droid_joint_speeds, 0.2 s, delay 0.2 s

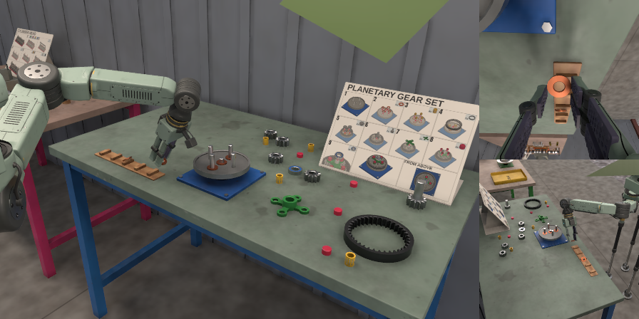R joints -37 112 95 98 87 105 40, 746 1 72, 7 49 -87, -99 13 0, 32. Torso joints 619. Base. Camera -124 -720 600, 80 42 -44, 47 -88 1

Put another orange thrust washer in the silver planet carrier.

[0.39, -0.06, -0.16, -0.60, -0.24, 0.00, -0.03, 0.79, 0.000, 0.000, 0.000, 0.00]
